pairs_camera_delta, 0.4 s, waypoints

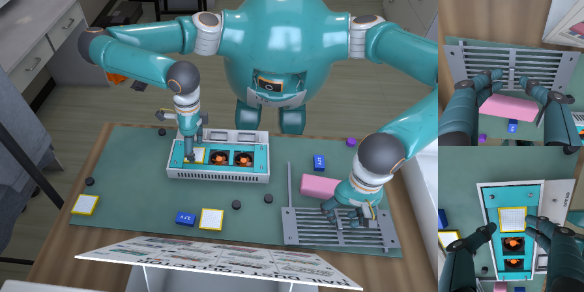R -69 6 841, 3 65 76, 9 -76 65, 48, tips 0 -33 146, 12 31 147, -12 32 147. L 285 165 708, 3 65 76, -100 -2 6, 26, tips 0 22 145, 12 -21 147, -12 -21 147. Base. Camera 1519, -3 -65 -76

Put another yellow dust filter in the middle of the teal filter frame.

R: position x=+0 y=-1 z=+1 grip=+14 thumb thumb_x=+0 thumb_y=-6 thumb_z=+0 index index_x=+0 index_y=+7 index_z=+0 middle middle_x=+0 middle_y=+7 middle_z=+0 | L: rotation rx=+0.0 ry=-0.2 rz=-0.2 grip=+1 thumb thumb_x=+0 thumb_y=+0 thumb_z=+1 index index_x=+0 index_y=+0 index_z=+0 middle middle_x=+0 middle_y=+0 middle_z=+0 | base forward=+0 left=+0 turn_left=+0.0
